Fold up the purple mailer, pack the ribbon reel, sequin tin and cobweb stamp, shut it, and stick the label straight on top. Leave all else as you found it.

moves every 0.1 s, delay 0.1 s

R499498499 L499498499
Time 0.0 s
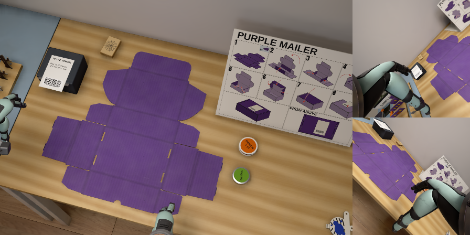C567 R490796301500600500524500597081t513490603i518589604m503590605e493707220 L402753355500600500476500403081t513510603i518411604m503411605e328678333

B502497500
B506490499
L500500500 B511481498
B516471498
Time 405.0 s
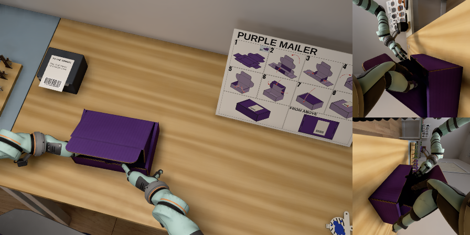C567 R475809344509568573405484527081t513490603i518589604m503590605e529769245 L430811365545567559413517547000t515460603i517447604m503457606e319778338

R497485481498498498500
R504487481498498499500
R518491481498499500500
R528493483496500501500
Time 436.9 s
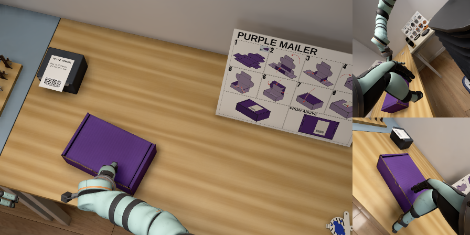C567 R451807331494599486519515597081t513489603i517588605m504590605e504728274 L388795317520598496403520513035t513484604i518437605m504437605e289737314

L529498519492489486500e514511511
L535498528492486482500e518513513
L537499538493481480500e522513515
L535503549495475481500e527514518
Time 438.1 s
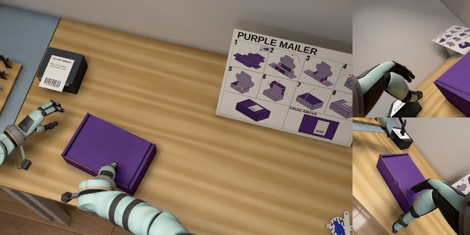C567 R451807331494599486519515597081t513489603i517588605m504590605e504728274 L410806388547571552466569437035t513484604i518437605m504437605e326747333

L479497532510476505500e525499505
L483495522508482504500e520499504
L489495512505488503500e514499502
L495496504
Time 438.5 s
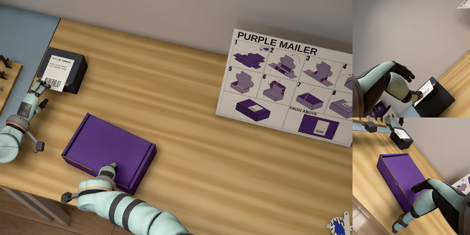C567 R451807331494599486519515597081t513489603i517588605m504590605e504727274 L401806402524565572481576438035t513484604i518437605m504437605e334746335

hold
L499499499500499500500
hold
hold
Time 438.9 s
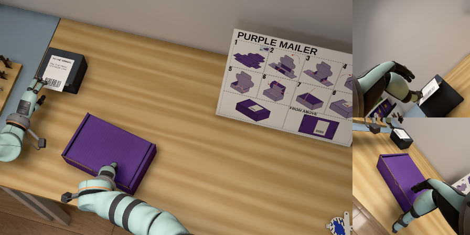C567 R451807331494599486519515597081t513489603i517588605m504590605e504727274 L400805403521564574483576438035t513484604i518437605m504437605e335747335

L502505503
L503514508
L503517511
L503515511
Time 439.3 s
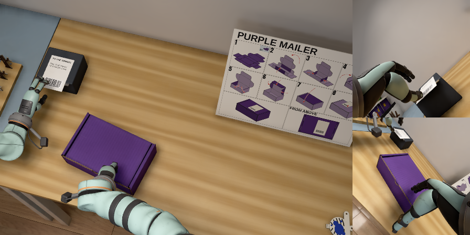C567 R451807331494599486519515597081t513489603i517588605m504590605e504727274 L401809405521564574483576438035t513484604i518437605m504437605e337750334

L502511509
L502506508
L502504507
L502504506
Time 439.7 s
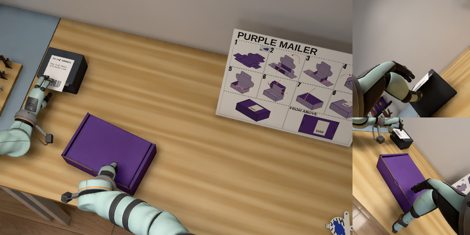C567 R451807331494599486519515597081t513489603i517588605m504590605e504727274 L402815410521564574483576438035t513484604i518437605m504437605e343755332

L501502503
hold
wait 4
L500497499
hold
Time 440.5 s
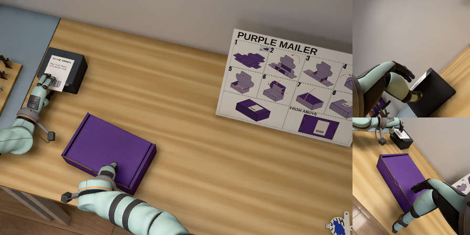C567 R451807331494599486519515597081t513489603i517588605m504590605e504727274 L402817412521565574483576438035t513484604i518437605m504437605e345757331

hold
Lt500499500i500501500m500501500
Lt500495500i500505500m500505500
hold
Li500505500m500505500
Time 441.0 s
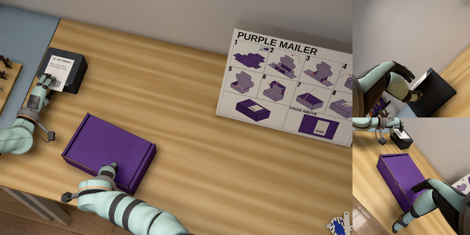C567 R451807331494599486519515597081t513489603i517588605m504590605e504727274 L402816412521565574483576438030t513482604i518440605m504440605e345757331

Lt500496500i500505500m500505500
Lt500496500i500505500m500505500
Li500505500m500505500
Lt500496500i500505500m500505500
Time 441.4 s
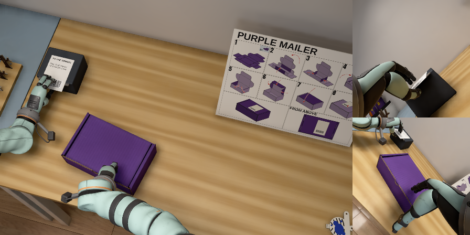C567 R451807331494599486519515597081t513489603i517588605m504590605e504727274 L402816412521565574483576438018t513477604i518447605m504446605e345757331

Lt500496500i500505500m500505500
Lt500496500i500505500m500505500
Lt500496500i500505500m500505500
Lt499496500i500505500m500505500
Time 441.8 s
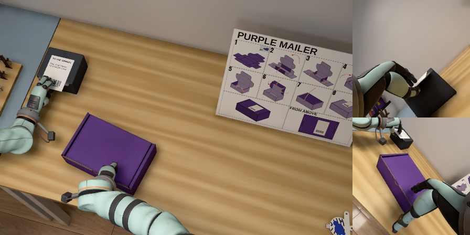C567 R451807331494599486519515597081t513489603i517588605m504590605e504727274 L402816412521565574483576438009t513473604i518452605m504452605e345757331

Lt499496500i500505500m500505500
Lt500495500i500505500m500505500
Lt500494500i500501500m499500500
Lt501494498i500504498m500502498
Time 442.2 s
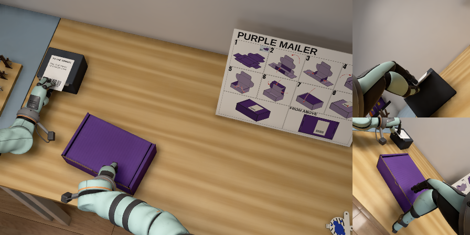C567 R451807331494599486519515597081t513489603i517588605m504590605e504727274 L402816412521564574483577438004t513471605i518456606m504455606e345757332

Lt501492497i499506498m500503498
Lt501491497i499509497m500507498
Lt501490497i499509497m500507498
Lt501489497i499509497
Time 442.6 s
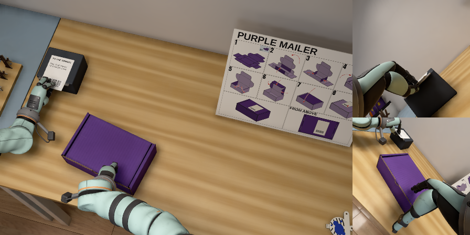C567 R451807331494599486519515597081t513489603i517588605m504590605e504727274 L402816412521564574483577438001t513469605i517457606m503455606e345757332

Lt501488496i499509497
Lt501487495i499510496m501507496
Lt501487495m501508496
Lt501486495i500511496
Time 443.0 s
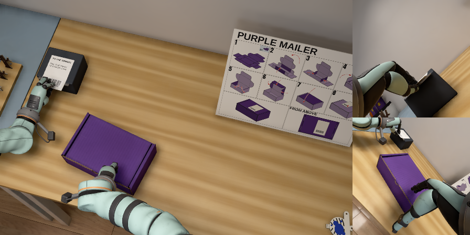C567 R451807331494599486519515597081t513489603i517588605m504590605e504727274 L402816412521564574483577438000t513468604i517457606m503456606e345757332

hold
Lt501484494i499513494m501509495
hold
L500501499500500501500t501482493i497513494
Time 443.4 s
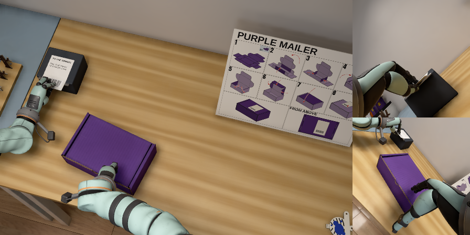C567 R451807331494599486519515597081t513489603i517588605m504590605e504727274 L402816412520564574483577438000t514468604i521458605m504456606e345757332

Lt500481492
L500497497
L499491496499500500500t502481492i500515493m499510495
L498486495
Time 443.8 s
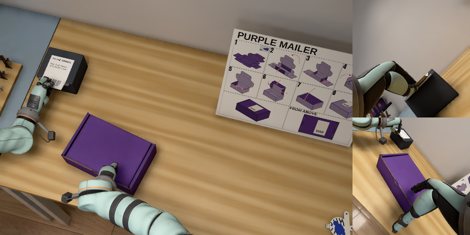C567 R451807331494599486519515597081t513489603i517588605m504590605e504728274 L403815412520564574483577439000t512466604i514458605m505457605e345757332

L497482494e492485507
L499476496
L501470500
L501466502
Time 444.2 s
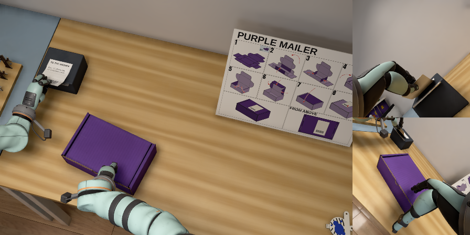C567 R451807331494599486519515597081t513489603i517588605m504590605e504728274 L402806411520564574483577438000t513466604i517459605m504458605e341750335

L501467503
L500476502
L500489500
Lm500507497
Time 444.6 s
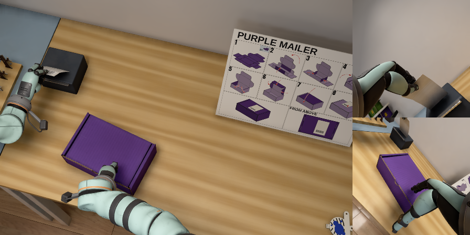C567 R451807331494599486519515597081t513489603i517588605m504590605e504728274 L402795412520564574483577438000t513466604i517459605m504458605e336742337

hold
hold
hold
hold
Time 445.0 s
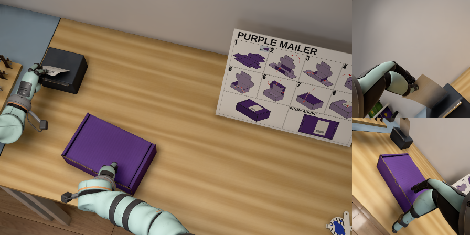C567 R451807331494599486519515597081t513489603i517588605m504590605e504728274 L402795412520564574483577438000t512466604i517459605m503459605e336742337

hold
L499499498
hold
hold
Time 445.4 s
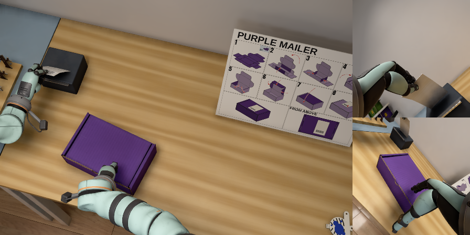C567 R451807331494599486519515597081t513489603i517588605m504590605e504728274 L402795412520564574483577438000t512466604i517459605m503459605e336742337

R507497508505494500500 L511497481500502500500e504497501
R514495517510488501500 L523496462500504500500e505495501
R517495519512486501500 L527495455500504500500e507498501
R517495520512485501500 L527496455500504500500e509501501
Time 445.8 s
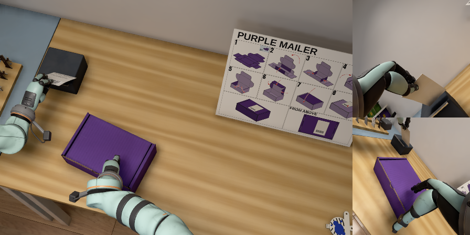C567 R455806336495600494508506600081t513489603i517588605m504590605e506728272 L408795402523564573481577439000t513466604i517459605m503459605e337740337

R516495520512485502500 L526497456500504500500e511502501
R516496520513486502500 L526496456500505500500e514503500
R516495521513486501500 L526496456500505500500e516504499
R516495520512486501500 L526496456500504500500e519505499
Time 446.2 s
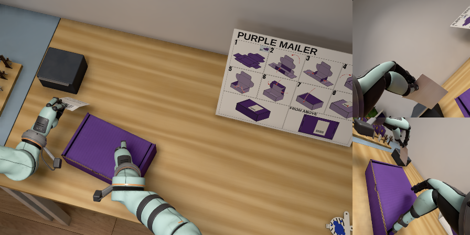C567 R463804348492599513483485597081t513489603i517588605m504590605e510731266 L422793380528564571476576440000t513466604i517459605m503459605e342741337

R517496520512486501500 L526496456500504500500t501483493m502507496e521506499
R517495521512486502500 L526497457501504500500e522507497
R516495521512486502500 L526498460501504500500e524507496
R515495519512487501500 L526499464500504500500
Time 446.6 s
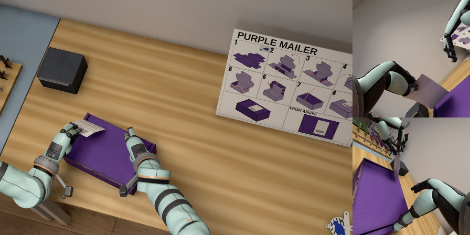C567 R470803358485595528463468587081t513489603i517588605m504590605e509730268 L434793361532564570473577442000t513466604i517459605m505459605e352744336

R508497511507492500500 L527502475500503500500
L529504486
R499498499501500500500 L528507492
L525509495e523510489
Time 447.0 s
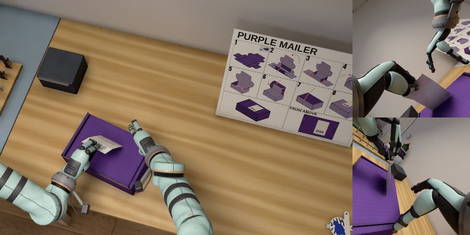C567 R473802361483593533456463582081t513489603i517588605m504590605e508730269 L447795354534564569471577443000t513466604i517459605m506459605e364749332

L515512497
L504514496
L498514495
L495512494
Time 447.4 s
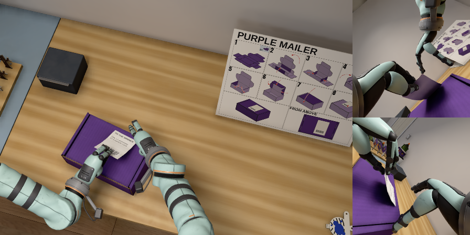C567 R473803361482593533456462582081t513489603i517588605m504590605e508730269 L451802352534564569471577443000t513466604i517459605m506459605e368754329

L495511493
L496511493
L497510495
L497510496
